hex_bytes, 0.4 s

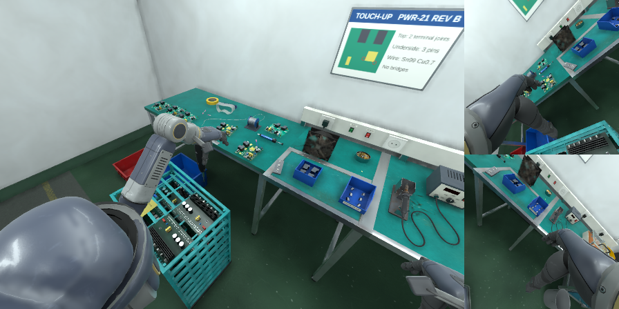R 389 481 104, 0 100 0, 53 0 85, 96, tips 15 -12 123, 21 106 124, 4 106 125, -13 107 122, -28 104 102. L -63 435 530, 7 97 21, -65 21 -73, 96, tips 15 12 123, 21 -106 124, 4 -106 125, -13 -107 122, -28 -104 102. Base. Head 32 40. Camera 700, 0 64 76, 100 0 0

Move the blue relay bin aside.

800800800800800800000800800800800800800800800800800800800800800800800800800800800800000800800800800800800800800800800800800800800800CE98707B7800800
